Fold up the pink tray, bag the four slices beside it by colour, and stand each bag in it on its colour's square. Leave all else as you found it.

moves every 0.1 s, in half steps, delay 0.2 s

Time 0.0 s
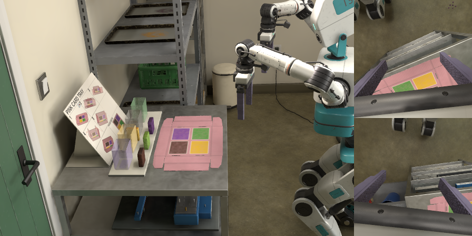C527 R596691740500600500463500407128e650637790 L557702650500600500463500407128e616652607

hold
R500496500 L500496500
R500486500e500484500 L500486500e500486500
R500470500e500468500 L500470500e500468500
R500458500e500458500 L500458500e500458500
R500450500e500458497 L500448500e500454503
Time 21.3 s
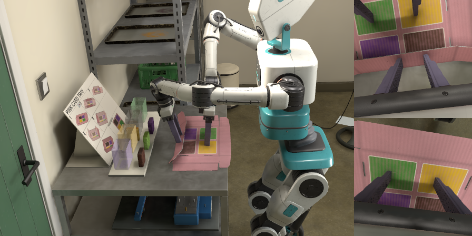C527 R518747677490600501490500400103e535629730 L485739671524597498491500400051e514663614

R499514501 L473448501501500513520
R518494496500500497500 L516464479e498462455
R544474491499500493500 L553488458499500499540
R571472485497500489500e513476502 L572496448499500493536
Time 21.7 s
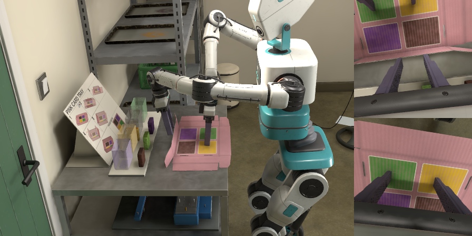C527 R520747677492600501490500400103e535628730 L480730670515599498491500400057e514657611

R591486483499500484500 L574500450500500492526
R598498481499500482500 L562524458500500492500
R594506483498500480500 L546550467
R571530488498500486500 L526572481499500496500
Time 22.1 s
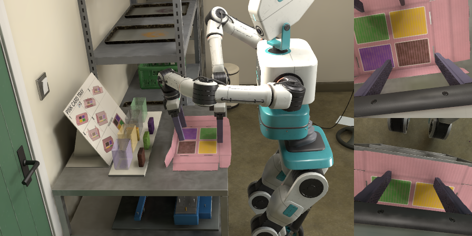C527 R535743674500600500490500400103e537625730 L493730661518598498491500400104e514654598

R543550493499500493500e487522463 L510580493e497536503
R518538496 L501566499
R501514499 L500542500
R487502501500500506500 L501520501
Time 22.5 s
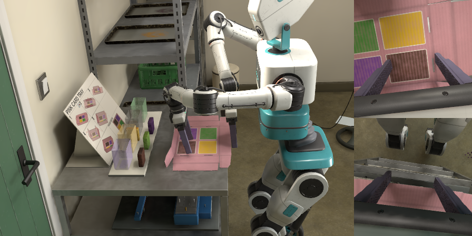C527 R549750672509600499491500400103e534629724 L498747657521598497491499400104e514662593

R476500504501500510500 L503518500
R480494502501500507500 L506518500
R482486501 L507518499
R483480500500500503500
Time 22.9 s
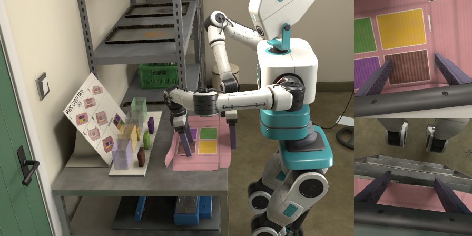C527 R547750672505600500491500400103e535627723 L498747658520598498491500400104e514662593

R480474499500500506500
R475470499500502508500
R470468501500502511500
R465470500501502513500 L507518499
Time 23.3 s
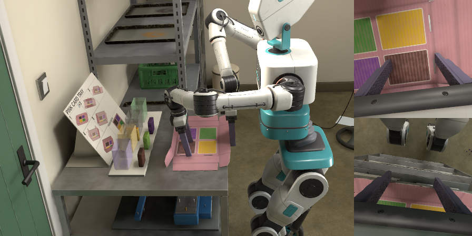C527 R546745672503600500491500400103e537625725 L498747658519598498491500400104e514662592

R459472500500502514500
R452476502500502517500
R448484503502500520500e522472488 L504518499
R448494503502500520500e519476476
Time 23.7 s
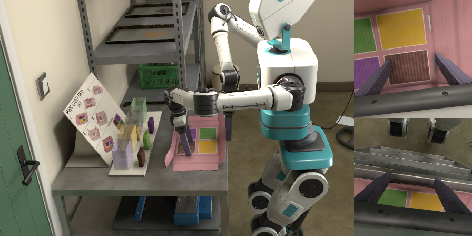C527 R540739673495600500491500400103e539621727 L498747658519598498491500400104e514662593

R449504504502502520500
R450516506501502516500
R455526504
R465532503501500504500
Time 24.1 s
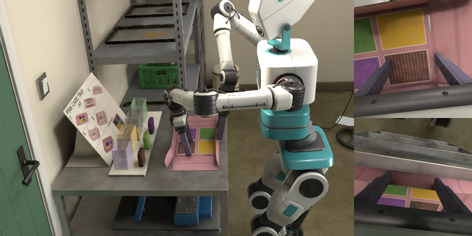C527 R531739673482598502491500400103e543617723 L498747658520598498491500400104e514662593

R474532502
R484524501
hold
hold
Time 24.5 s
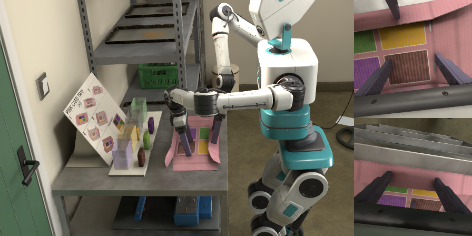C527 R526743674479598502491500400103e541619720 L498747658519598498491500400104e514662593

hold
hold
R490514501
hold
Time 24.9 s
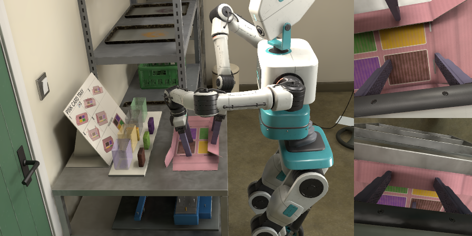C527 R525744674479598502491500400103e540620720 L498747658519598498491500400104e514662593

hold
hold
hold
R506488500
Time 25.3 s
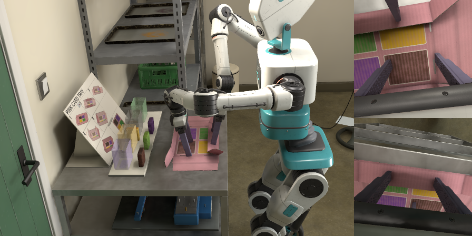C527 R525744674479598502491500400103e540620720 L498747658520598498491500400104e514662593

R520468501500498497500
R540462498499498490500
R554462496499500484500
R545454496499500484500e515484533
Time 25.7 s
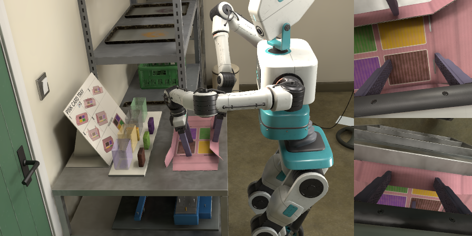C527 R530739674482598501491500400103e542617724 L498747658520598498491500400104e514662593

R530450505499500487474
R523466539499500490500
R525490573499500487460
R524502590499500487460
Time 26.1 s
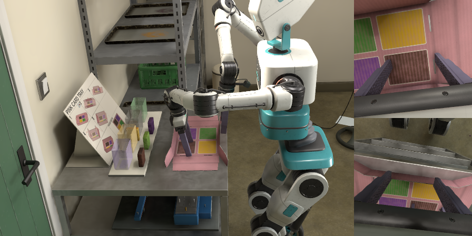C527 R538730677491600501491500400103e545614734 L498747658520598498491500400104e514662593

R524502590499500487460e526508597
R526502591500500489460e534510594
R524504590500500489460
R523514586502500487460e533544598
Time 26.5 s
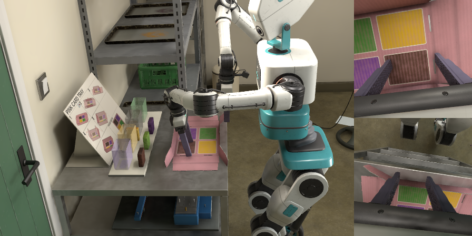C527 R543730696500600499491499400053e551616756 L498747658520598498491500400104e514662593

R521530574500500489469e520568591
R513558546502500493500e487584562
R497576520e462592530
R460558527503500509500e488588539
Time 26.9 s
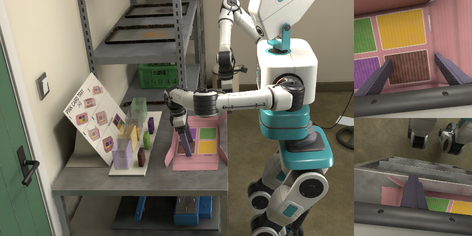C527 R548734711507600498491499400000e556625773 L498747658520598498491500400104e514662593

R424526547502500517500e524578557
R407508536e515554536
R405504505498500504500e485524495
R418502462490500501500
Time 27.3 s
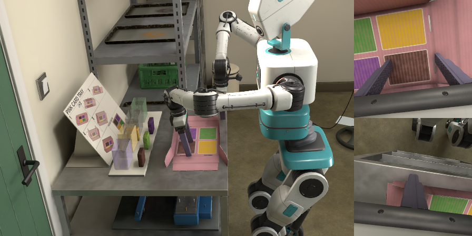C527 R535744718500600499491499400000e555647784 L498747658520598498491500400104e514662593

R434500433479500504500
R462500423474500505500
R491500423476500504500
R520500428477500502500
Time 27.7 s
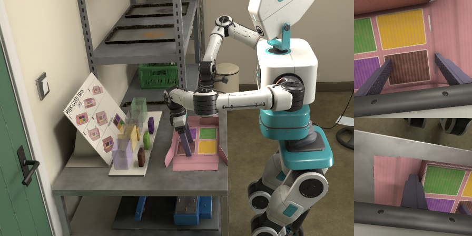C527 R521745707499599487492487401000e549650780 L498747658520598498491500400104e514662593

R538500439480500502500e497504497
R531500465e500498500
R506500494
R477496528506500497500
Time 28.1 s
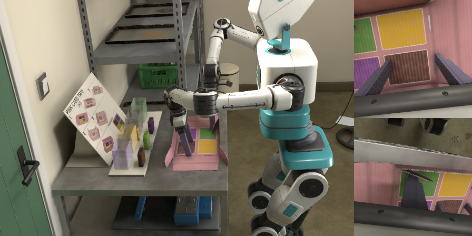C527 R527744694497597475492474404000e547651779 L498747658520598498491500400104e514662593

R459488553514500498500
R467468564520500498500
R480452566523500498500
R459456550518500499500
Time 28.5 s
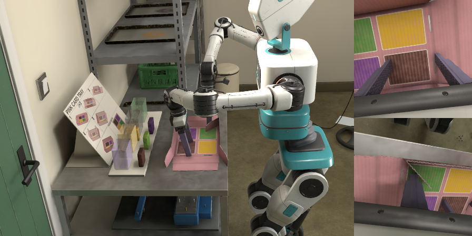C527 R522742702498598481492481402000e549650780 L498747658520598498491500400104e514662593

R428468529516500499500e481474471
R412476520514500498500
R410478519513500499500
R410484519508500500500
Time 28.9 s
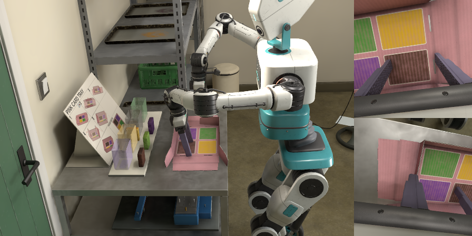C527 R511733711499600494492494401000e549644778 L498747658520598498491500400104e514662593

R408492519506500500500
R406498517
R406502517e469516461
R413514516e470518460
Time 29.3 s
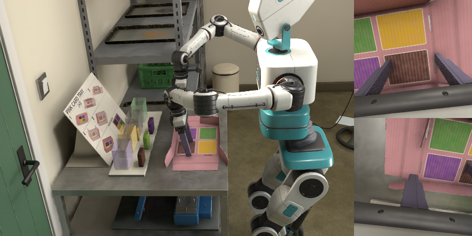C527 R488730715501600500492500400000e540646767 L498747658520598498491500400104e514662593

R425532514
R453560509
R488578508
R538560522
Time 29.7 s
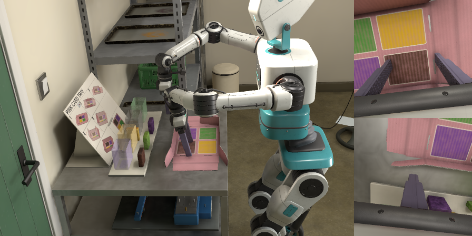C527 R474736718501600500491500400000e533652759 L498747658520598498491500400104e514662593

R577528535
R593508517e546478566
R591502485497500500500e536478543
R572502448489500500500e519486520
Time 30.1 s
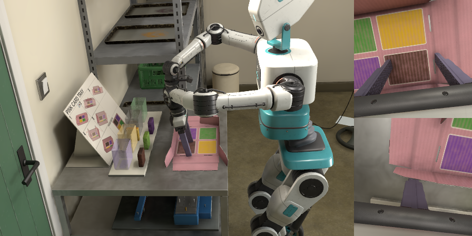C527 R487744723499600500491500400000e540652770 L498747658520598498491500400104e514662593

R552502424479500501500e510504513
R521502417475500499500e498518504
R492502425475500499500e489518491
R464502435477500499500e481520480
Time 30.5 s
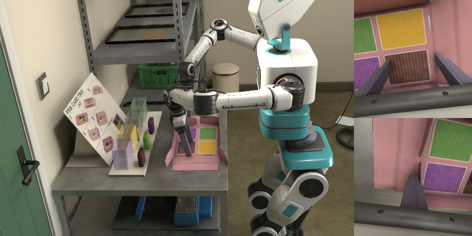C527 R499744711498599489491489401000e543651773 L498747658520598498491500400104e514662593

R448500448482500501500e478524477
R463500469
R489500494
R525496523506500500500
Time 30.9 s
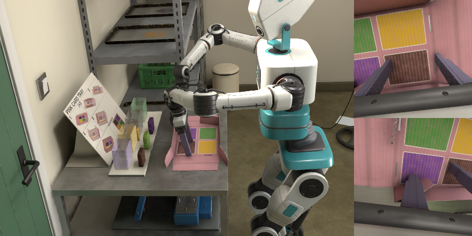C527 R491744697498597475491475404000e538656769 L498747658520598498491500400104e514662593

R547488547513500499500
R541468561520500498500
R525454567523500498517
R526472574520498498500
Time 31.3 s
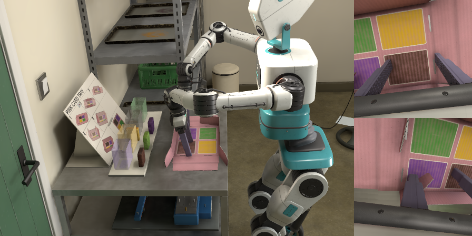C527 R498741706498599483491483402000e543651774 L498747658520598498491500400104e514662593

R537498580514496498534
R543510583511494497500e548494545
R543512583510494499540e551496542
R535518583510494499520
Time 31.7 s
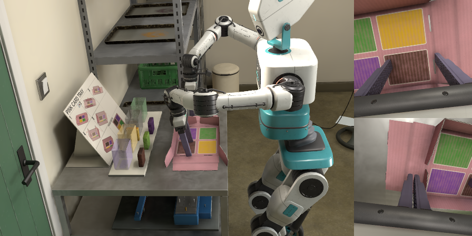C527 R505737721499600494493493400014e549648779 L498747658520598498491500400104e514662593

R527524584509494497506
R518534583504494499500
R508540575501494499500
R503526547
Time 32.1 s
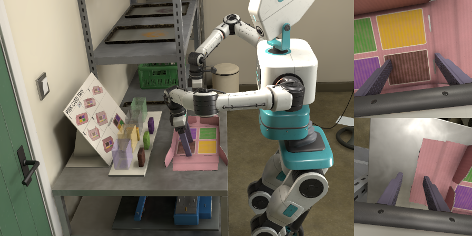C527 R512741739500600500498500400050e560650789 L498747658520598498491500400104e514662593

hold
hold
R497500500
R497504500
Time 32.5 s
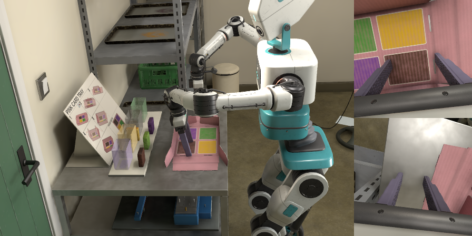C527 R513746747500600500500500400050e566654793 L498747658520598498491500400104e514662593

R497512494
R499518487
R499512484
R498504483
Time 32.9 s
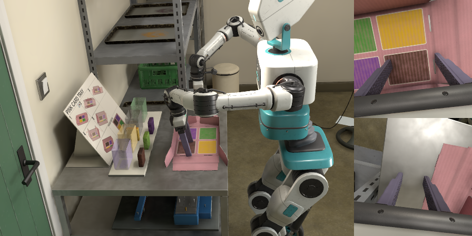C527 R513748746500600500500500400050e565654793 L498747658520598498491500400104e514662593

R498504486500500508500
R497502489500500517500
R497502491498500524500e538518522
R497502491499500528500e543530525
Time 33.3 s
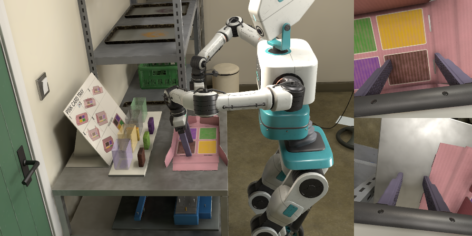C527 R513748744496600501500501400048e565654793 L498747658520598498491500400104e514662593

R497500489498502530500
R497500489498504527500
R502502487498516516500
R505500487496526504500
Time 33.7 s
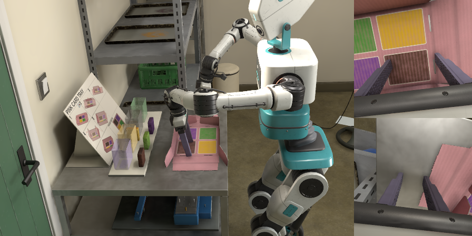C527 R513747744475597502497501400048e573658797 L498747658520598498491500400104e514662593

R505492487495518489500
R499482484495506477500
R493470481492498471500
R492462477491492470500
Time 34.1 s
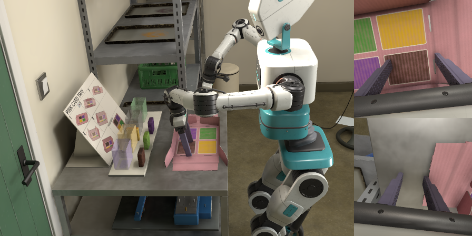C527 R514746744477597505484501401048e574659798 L498747658520598498491500400104e514662593

R491452467494490476500
R488448456496492482500
R489448445497496489500e457464466
R488452432
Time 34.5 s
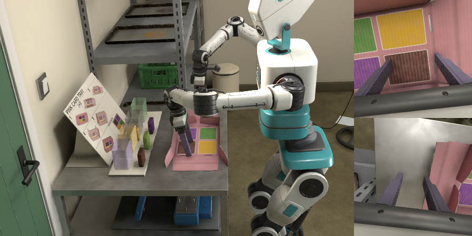C527 R513737739497600501490501401049e565654793 L498747658520598498491500400104e514662593

R489466419
R488482412
R490502413499500501500
R489514422
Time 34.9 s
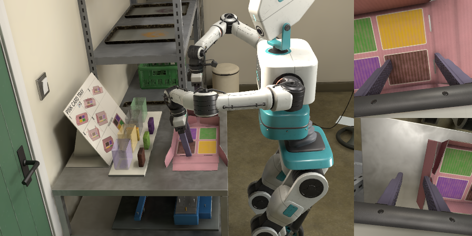C527 R512728723500600500491501400050e555647784 L498747658520598498491500400104e514662593

R493528440e461502459
R494536459500500500493e471506470
R497536470e477512475
R496532476499500499490e481512480
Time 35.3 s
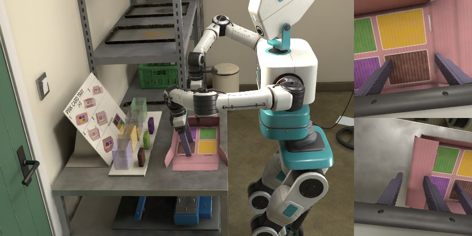C527 R510732707500600500491500400050e543646772 L498747658520598498491500400104e514662593

R498532486
R499530499
R500520503
R499508501
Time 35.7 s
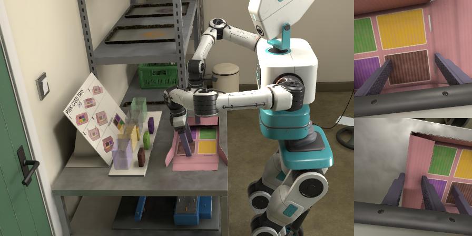C527 R510738704500600500491500400040e540648769 L498747658520598498491500400104e514662593

hold
hold
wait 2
R498516504500500500492
R498528507500500500486
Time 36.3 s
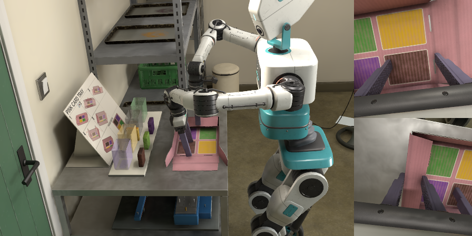C527 R510739704500600500491500400040e540650769 L498747658520598498491500400104e514662593

R500528508
R501520507
R498510504
R500506503500500500474
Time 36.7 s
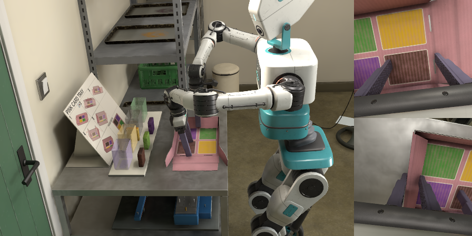C527 R510744705500600500491500400026e540652770 L498747658520598498491500400104e514662593

R498504510
R498504510
R500502511
hold
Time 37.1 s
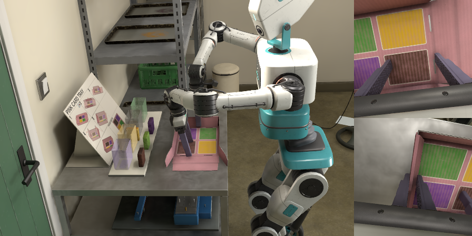C527 R510744706500600498491498400016e541652771 L498747658520598498491500400104e514662593

hold
hold
hold
hold
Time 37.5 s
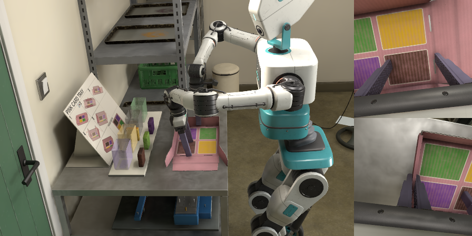C527 R510744708500600500491500400005e541652772 L498747658520598498491500400104e514662593

R499516499
R499526499
R499536499
R499546499
R499546499
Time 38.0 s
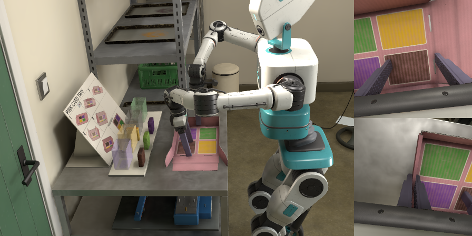C527 R510744708500600500491500400005e541652771 L498747658519598498491500400104e514662593

R499542499499500499520
R500532500
R500522500499500499524
R499516499
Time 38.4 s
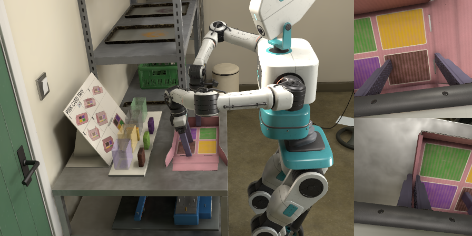C527 R510745708499600501491501400006e540653771 L498747658519598498491500400104e514662593

R498510504499500499518
R497476500
R500458500
R497470500
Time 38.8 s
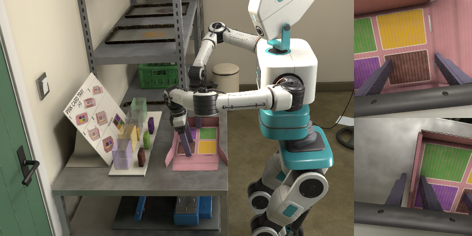C527 R510744708500600500491500400032e541653772 L498747658520598498491500400104e514662593

R499490501
hold
hold
hold
